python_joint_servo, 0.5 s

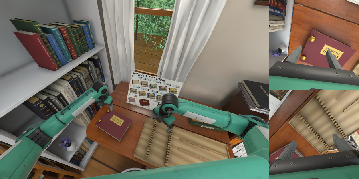R joints 41 49 -62 129 -121 98 -53, 411 -179 186, 1 1 -100, -84 -54 -1, 110. L joints 45 27 -53 93 49 -101 27, 594 174 134, 0 0 -100, -36 -93 0, 75. Torso joints 737. Base. Head -6 45. Camera 138 20 774, 70 -9 -71, -10 -99 2
right.servo_j([0.720, 0.852, -1.075, 2.251, -2.104, 1.710, -0.927])
right.gripper.move(0.110)
left.servo_j([0.778, 0.473, -0.933, 1.618, 0.862, -1.764, 0.477])
left.gripper.move(0.075)
torso.move(0.737)
base.move(0.000, 0.000, 0.000)
head.move(-0.104, 0.787)

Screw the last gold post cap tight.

right.servo_j([0.722, 0.852, -1.073, 2.251, -2.101, 1.712, -0.927])
left.servo_j([0.795, 0.530, -0.989, 1.816, 0.944, -1.827, 0.642])
left.gripper.move(0.080)
torso.move(0.736)
head.move(-0.105, 0.790)
